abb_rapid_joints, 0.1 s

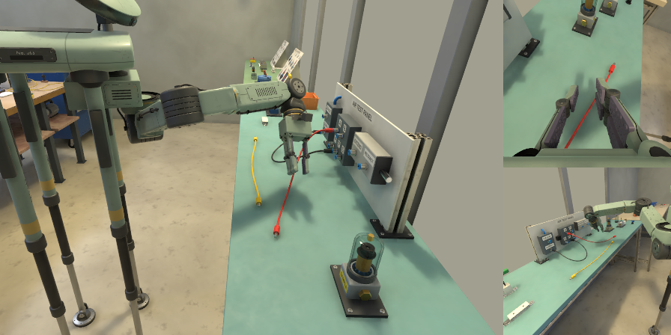R joints 81 114 -87 100 -104 112 103, 619 -395 118, -17 -67 -72, -98 7 16, 30. Torso joints 574. Base. Camera 189 -1082 503, 34 83 -44, 93 -36 5
MoveAbsJ [81.4,113.7,-86.8,100.4,-104.4,111.5,102.9], vmax, fine, tool0;
g_MoveTo 29.6;
Set_torso [574.2];
Set_base [0.0,0.0,0.0];

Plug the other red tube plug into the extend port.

MoveAbsJ [82.0,112.6,-88.8,96.0,-102.7,114.5,105.9], vmax, fine, tool0;
Set_base [0.1,-0.1,0.0];
